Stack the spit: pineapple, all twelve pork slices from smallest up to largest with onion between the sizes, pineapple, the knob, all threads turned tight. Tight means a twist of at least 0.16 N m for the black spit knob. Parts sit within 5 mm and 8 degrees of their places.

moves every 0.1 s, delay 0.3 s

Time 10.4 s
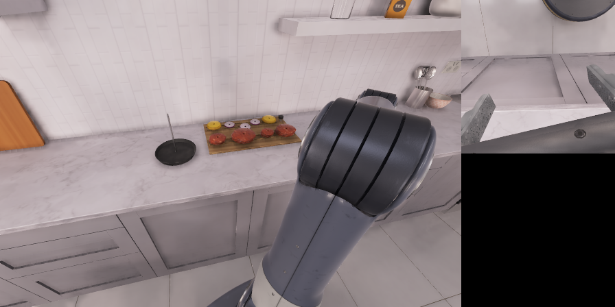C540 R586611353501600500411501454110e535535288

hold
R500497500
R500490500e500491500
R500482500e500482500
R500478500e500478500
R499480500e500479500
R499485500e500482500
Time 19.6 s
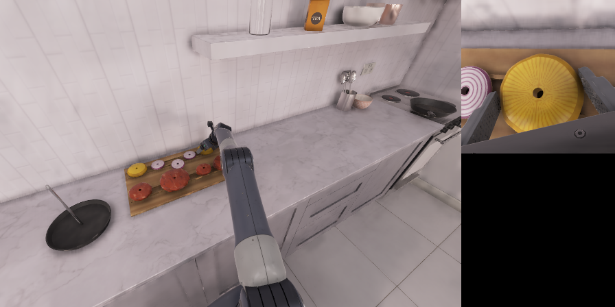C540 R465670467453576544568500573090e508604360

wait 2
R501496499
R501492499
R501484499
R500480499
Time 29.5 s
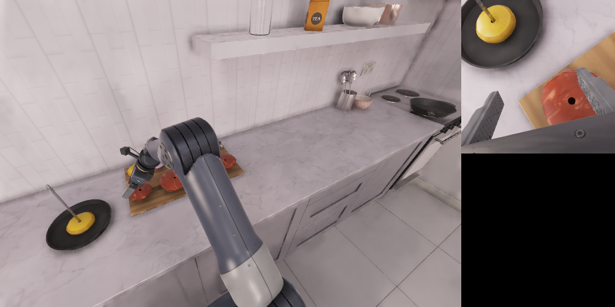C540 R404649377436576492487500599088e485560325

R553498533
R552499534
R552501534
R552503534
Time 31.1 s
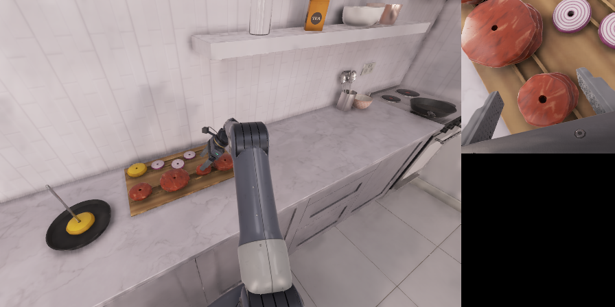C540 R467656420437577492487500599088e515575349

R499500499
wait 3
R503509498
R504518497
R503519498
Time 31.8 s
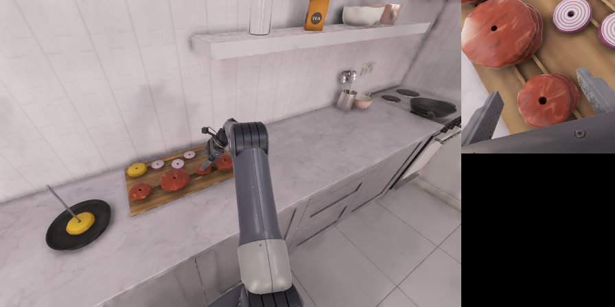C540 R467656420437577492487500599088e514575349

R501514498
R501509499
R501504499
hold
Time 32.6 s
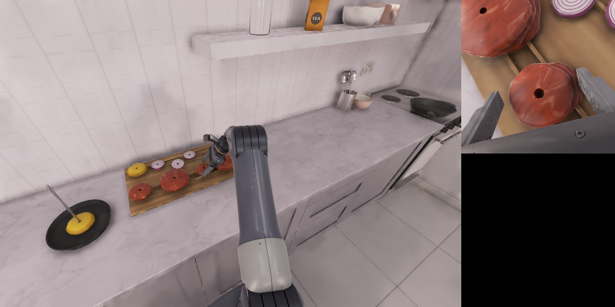C540 R468665420437577492487500599088e515579351

hold
hold
hold
hold
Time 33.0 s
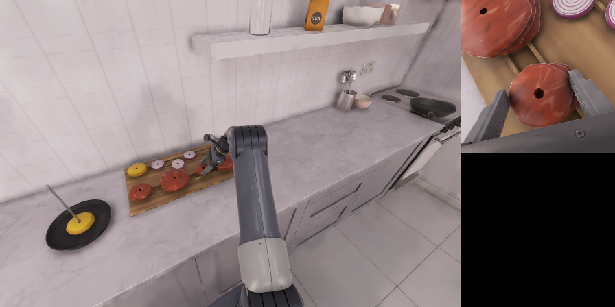C540 R468665420436576492487500599070e515579352

hold
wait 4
R500497499
R500493499
R500486499
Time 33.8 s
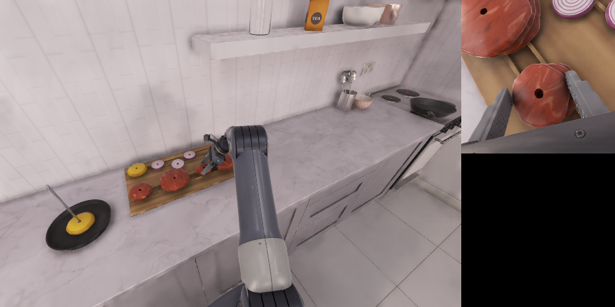C540 R468665420436576492487500599064e515579352

R501481500
R501482500500500499500
R501486499
R500492499
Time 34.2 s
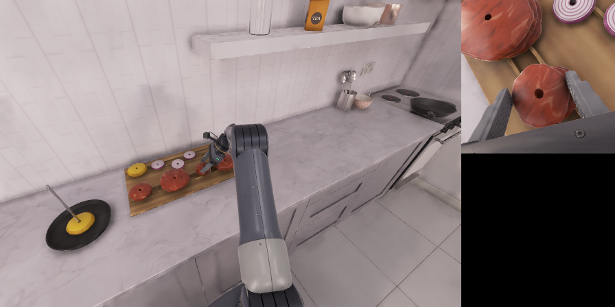C540 R468661420436576492487500599064e515578351

R500497499
hold
hold
R497487497
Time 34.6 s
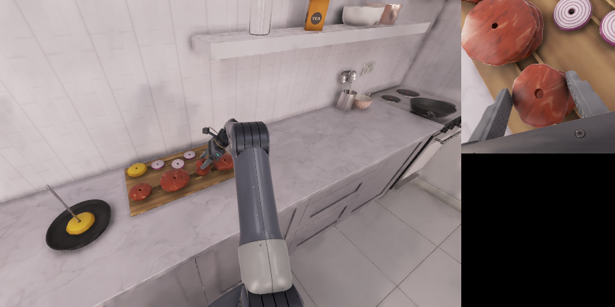C540 R468656420437577492487500599064e515575349

R491474494
R480464487
R470460480
R462459476
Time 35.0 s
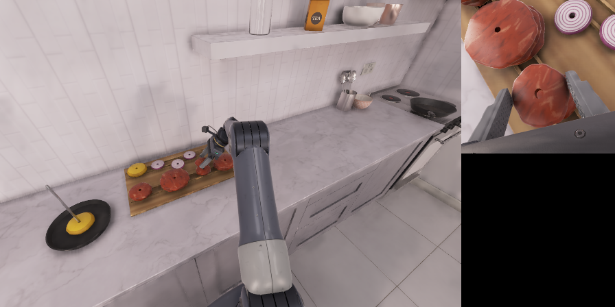C540 R467652419437577492487500599064e515574348

R457463474
R454467472
R454469471
R453471470
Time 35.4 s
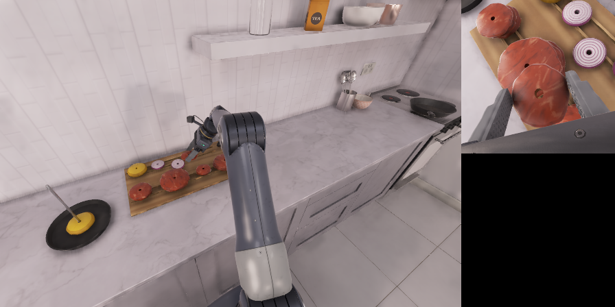C540 R453636410437577492487500599064e510564340

R451474469
R450477469
R450479469
R450481469
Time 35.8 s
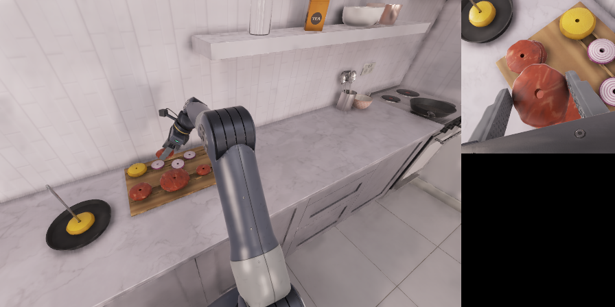C540 R432623398437577492487500599064e502556329

R448482467
R449485468
R448487468
R448491467
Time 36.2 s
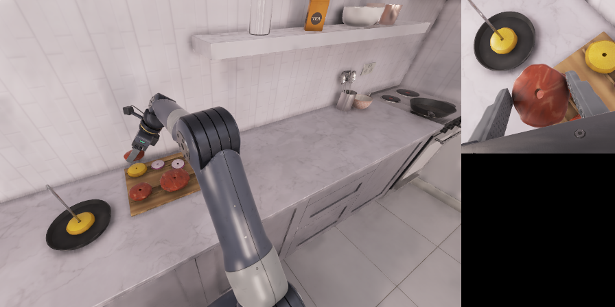C540 R409615384437577492487500599064e494553321

R447493466
R449496468
R449499468
R454503471
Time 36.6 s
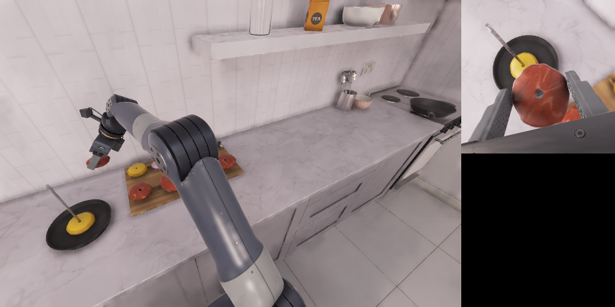C540 R386610369437577492487500599064e484555316

R459506474
R469508480
R480508486
R491504492
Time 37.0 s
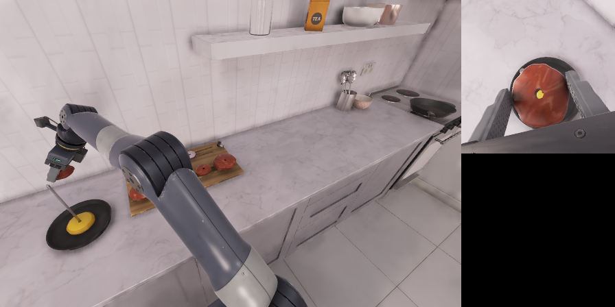C540 R364611356436577492487500599064e471561313

hold
hold
hold
hold
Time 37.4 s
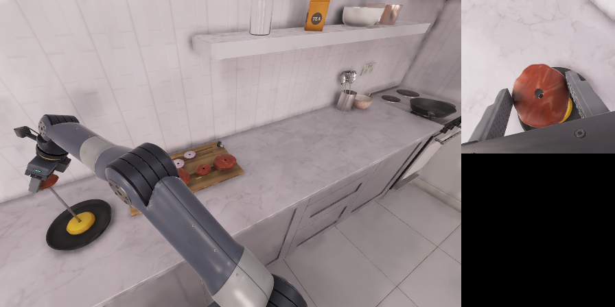C540 R355614351436577492487500599064e465567311

hold
R502498500
R503498501
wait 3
R501502498
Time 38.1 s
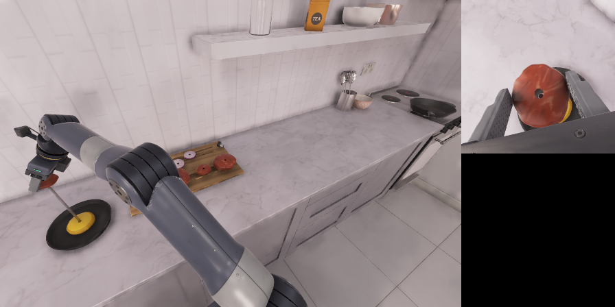C540 R356614351436576492487500599064e465567311

R501505498
R501506498
R501508499
R501513499
R502520499
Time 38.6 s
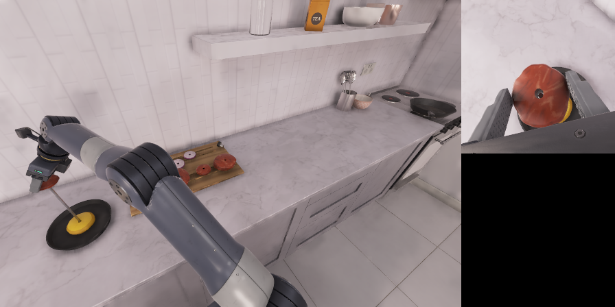C540 R356615351436576492487500599064e465567311

R502530499
R502539500
R502546500
R502549499
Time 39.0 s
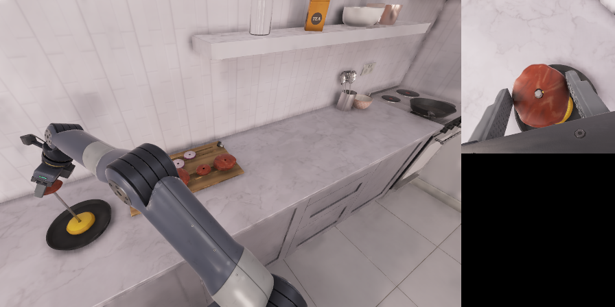C540 R355621351436576492487500599064e464567311

R502549499
R502545499
R503540500
R503535500
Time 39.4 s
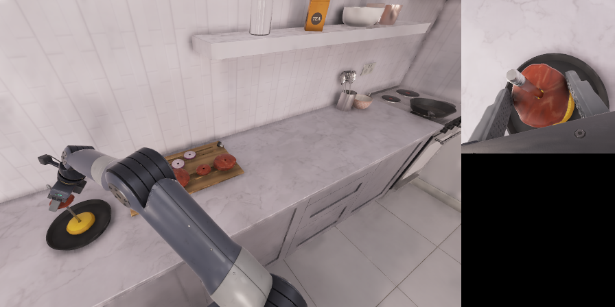C540 R355641351436576492487500599064e461572313

R502527500
R502521499
R502514499
R502510499500500499521
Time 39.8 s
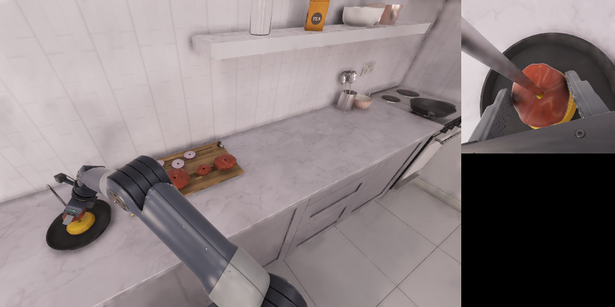C540 R356660351436576492487500599064e458579316

hold
hold
hold
R501499500
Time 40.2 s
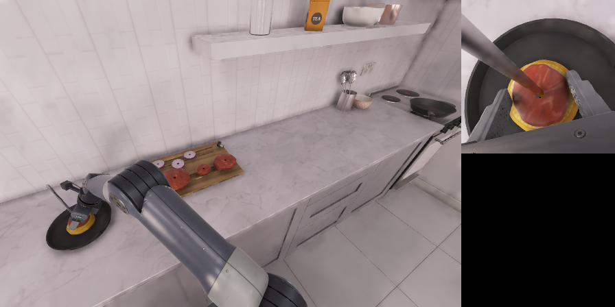C540 R356668351436577492487500599070e456582317

hold
hold
hold
R504494500
R507487500
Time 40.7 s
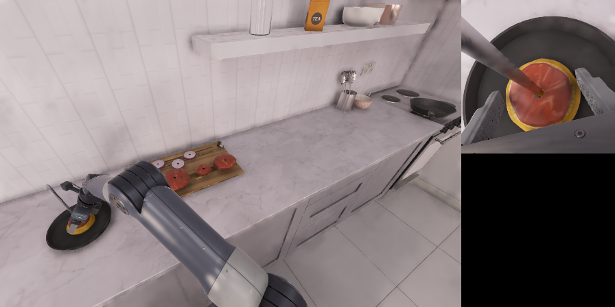C540 R356668351437577492487500599085e456583317

R511479500
R515473502500500501503
R522471506
R530472511
R540477519
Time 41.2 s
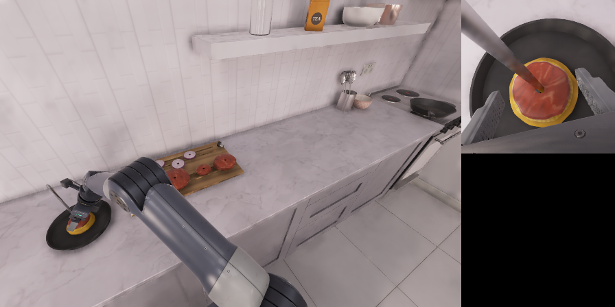C540 R358663351437577492487500599085e458578316

R549481527
R552486530
R553490531
R553493532
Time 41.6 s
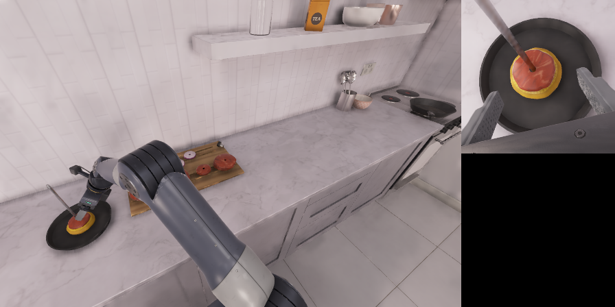C540 R371652357436576492487500599088e468567317

R554495533
R554497533
R553497533
R553499533
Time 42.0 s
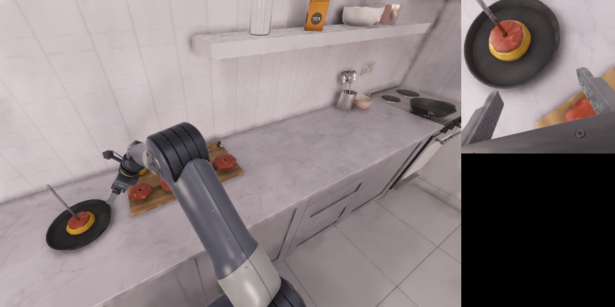C540 R393648370436576492487500599088e480561322

R553501534
R553502534
R553502534
R551503533
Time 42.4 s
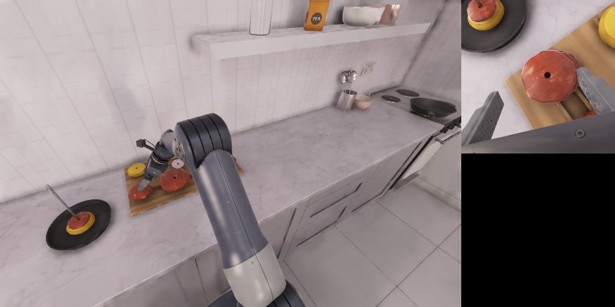C540 R416647385436576492487500599088e491559328

R552505533
R552507534
R549509533
R543512529
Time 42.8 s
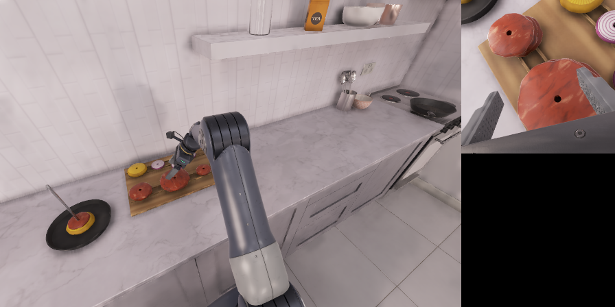C540 R439648401436577492487500599088e501563336

R538514526
R526517518
R515517510
R506511504
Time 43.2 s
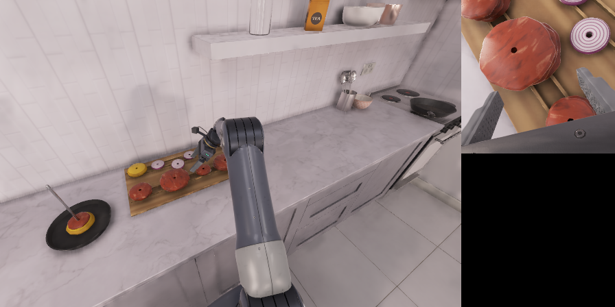C540 R460653415437577491487500599088e511571346

hold
hold
R500499499500501501500
hold
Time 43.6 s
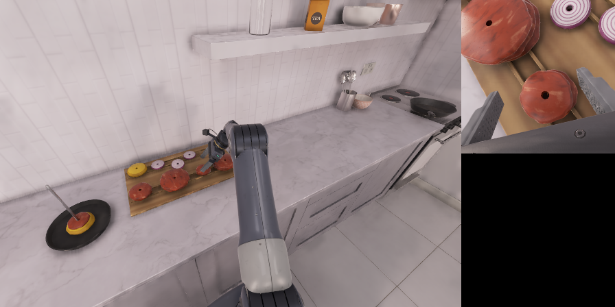C540 R468659421437577491487500599088e515578351

hold
hold
hold
R499499499
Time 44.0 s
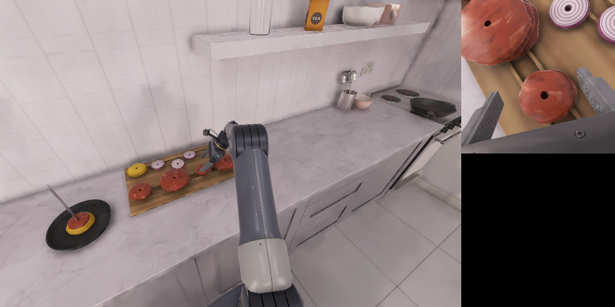C540 R468659421436576492488500599088e515578351

hold
R499500498
hold
R500499499
hold
R501504499
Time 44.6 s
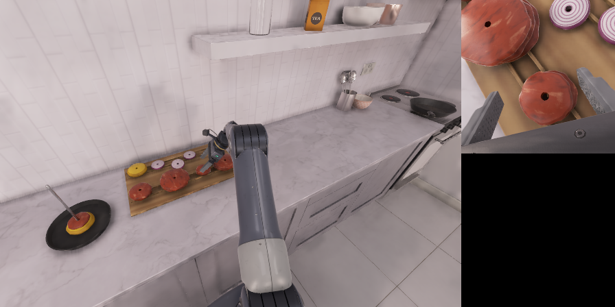C540 R467659421436576492488500599088e515578351

R500514500
R500519500
R500516500
R500511499
R500505499
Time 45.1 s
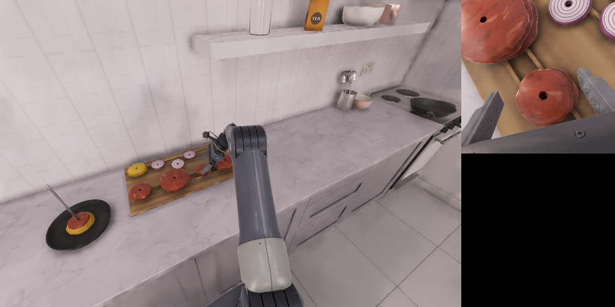C540 R467663421436576492488500599088e514579352

R500502499
hold
R501499499
R501499499500499500476
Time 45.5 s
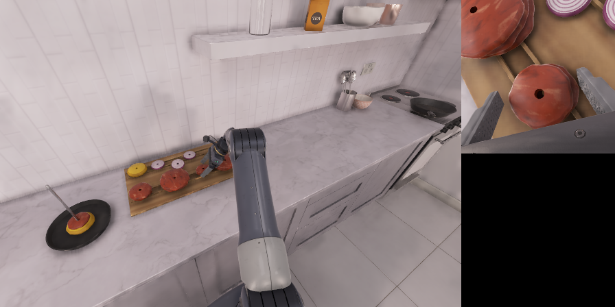C540 R467668421436576492488500599088e514582353

hold
hold
hold
hold
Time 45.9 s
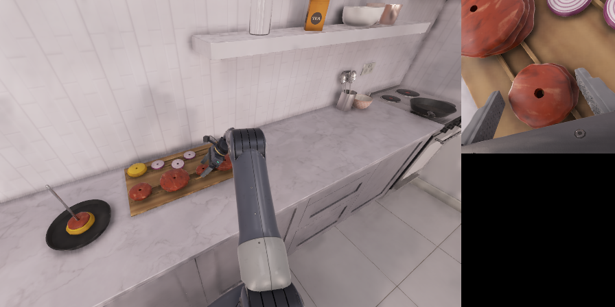C540 R467668421436576491487500599080e514582353

hold
R500499499501501500497
hold
R500499499500500500500
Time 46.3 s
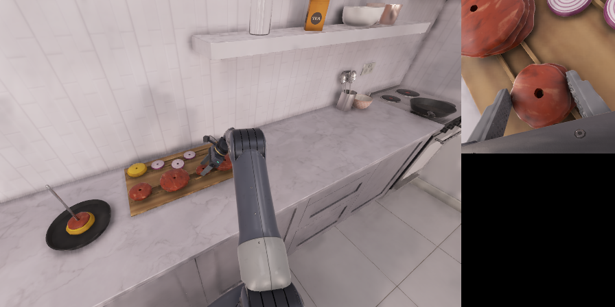C540 R467668421436576491487500599065e514583353

hold
hold
hold
hold
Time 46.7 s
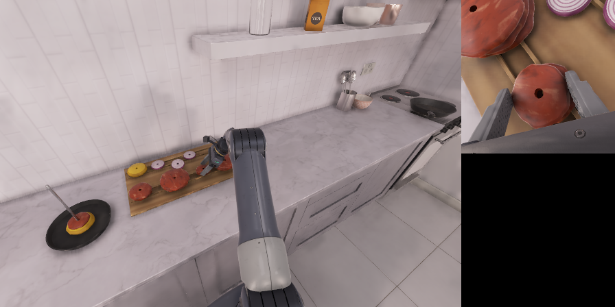C540 R467668421436576492488500599063e514582353

hold
R500496499
R500493499
R500486499
R501481500
R501482500
R501487499
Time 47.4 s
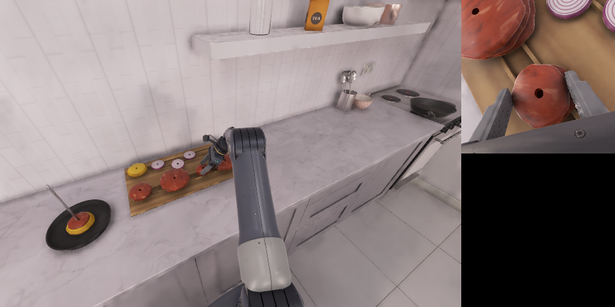C540 R467666421436576492488500599063e514582353

R500492499
hold
hold
hold
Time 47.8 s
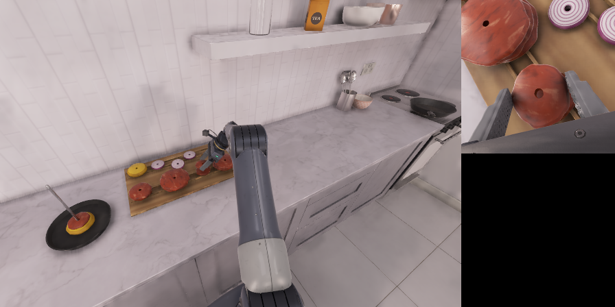C540 R467659421436576492488500599063e514578351

R497486497
R491473493
R480463486
R470459480
R462459476
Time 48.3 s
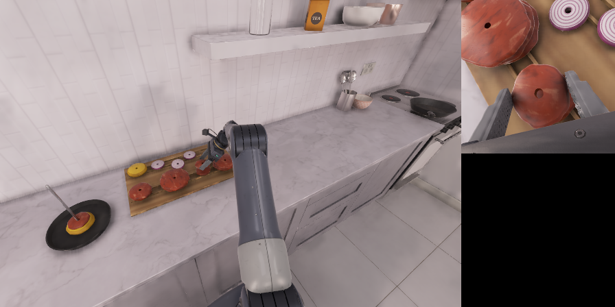C540 R466657421436576492488500599063e514577350

R458462473
R455465471500499500500
R455468470
R453470470
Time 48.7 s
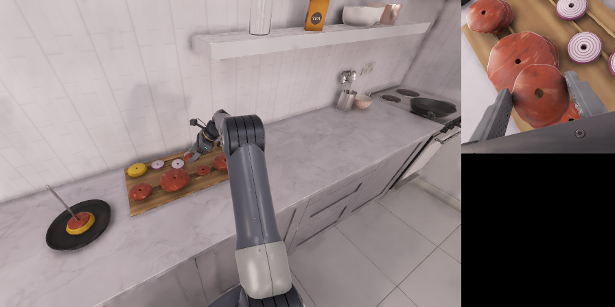C540 R454641413436576492488500599063e509566341

R452473469500500500500
R450475467
R450477467
R451480468
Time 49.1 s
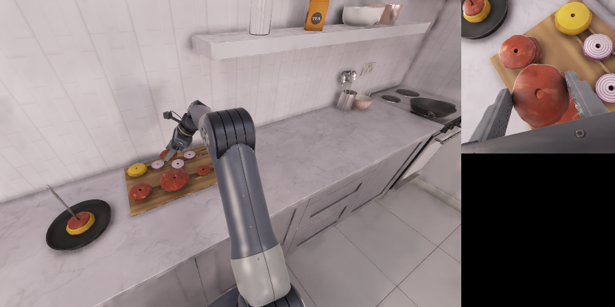C540 R434627401436577492487500599063e501558331

R450481468
R449484467
R448486466500500500500
R449490466
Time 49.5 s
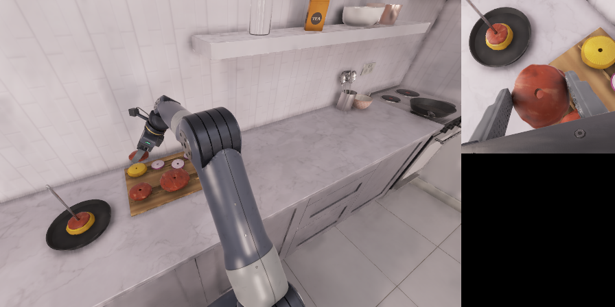C540 R412617386436577492487500599063e493554322

R449492466
R449494467
R449497467
R454502469
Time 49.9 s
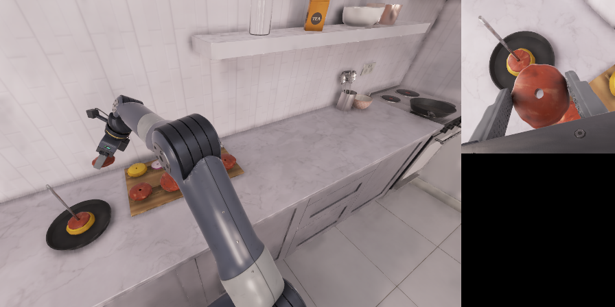C540 R388611372437577492487500599063e483555316

R459505472
R469507479
R480508486
R491504493
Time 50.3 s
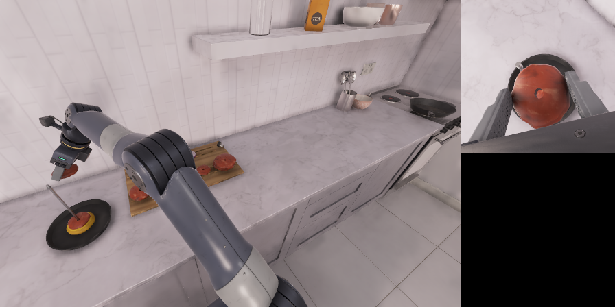C540 R366611357437577492487500599063e471561313

R498500497
hold
hold
R502499500
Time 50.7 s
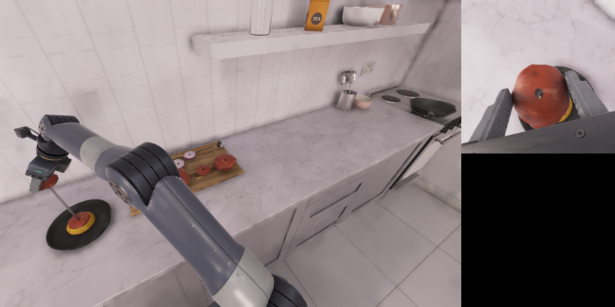C540 R356614351437577492487500599063e465566311

hold
R503499500
R504498501
R503498501
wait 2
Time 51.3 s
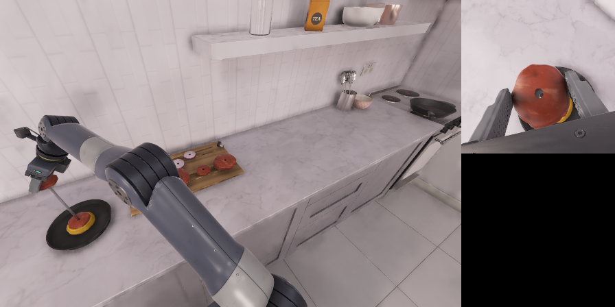C540 R356614351436577492487500599063e465566311

hold
R501501499
R501504499
R501506499
R502507499
